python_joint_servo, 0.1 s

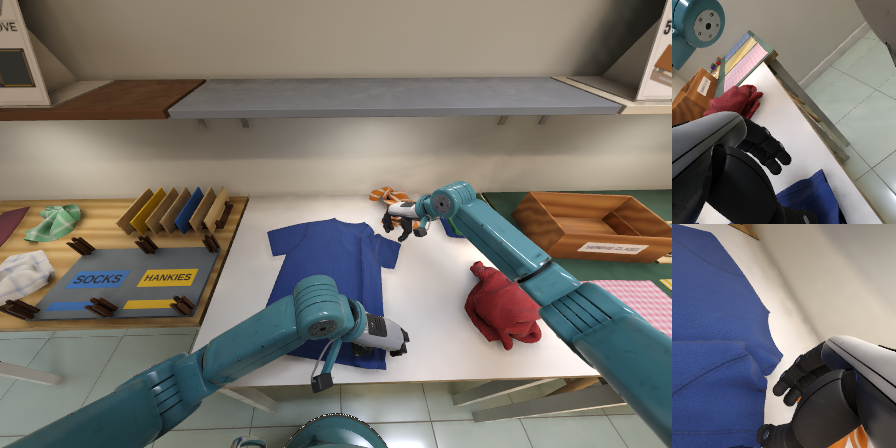R joints 52 31 -42 81 51 -63 -4, 604 -187 837, 0 0 -100, 83 56 0, 32, tips 15 23 124, 21 70 125, 4 70 125. L joints 33 9 -61 117 38 -81 -12, 290 -87 831, 0 -2 -100, -5 100 -2, 52, tips 15 -13 125, 21 -81 125, 4 -80 125. Torso joints 284. Base. Head -1 46. Camera 158 -2 1340, 70 -1 -72, -2 -100 0
right.servo_j([0.915, 0.535, -0.739, 1.415, 0.893, -1.096, -0.073])
right.gripper.move(0.032)
right.move_thumb(0.015, 0.023, 0.124)
right.move_index(0.021, 0.070, 0.125)
right.move_middle(0.004, 0.070, 0.125)
left.servo_j([0.579, 0.158, -1.069, 2.043, 0.665, -1.420, -0.212])
left.gripper.move(0.052)
left.move_thumb(0.015, -0.013, 0.125)
left.move_index(0.021, -0.081, 0.125)
left.move_middle(0.004, -0.080, 0.125)
torso.move(0.284)
base.move(0.000, 0.000, 0.000)
head.move(-0.017, 0.800)

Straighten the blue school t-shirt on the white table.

right.gripper.move(0.031)
right.move_index(0.021, 0.069, 0.125)
right.move_middle(0.004, 0.070, 0.126)
left.servo_j([0.586, 0.202, -1.011, 2.107, 0.711, -1.426, -0.203])
left.move_thumb(0.015, -0.013, 0.124)
left.move_middle(0.004, -0.081, 0.125)
